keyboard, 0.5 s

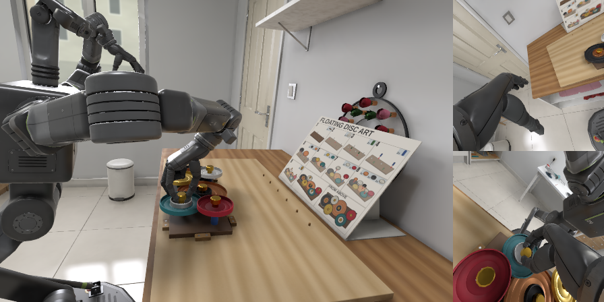R -94 284 571, 1 100 0, -95 0 -31, 18, tips 15 31 124, 24 63 125, 6 64 125, -10 40 63, -21 40 57. L -412 23 1060, 0 100 0, -89 0 -46, 96, tips 15 12 123, 21 -106 124, 4 -106 125, -13 -107 122, -28 -104 102. Base. Camera 372, 2 27 96, 100 -7 0

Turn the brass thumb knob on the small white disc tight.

R> s1 e45 x15 thumb 0 4 -2 index -1 -2 -1 middle 0 -4 -1 ring 0 0 -4 little 1 1 -2 L> a1 s1
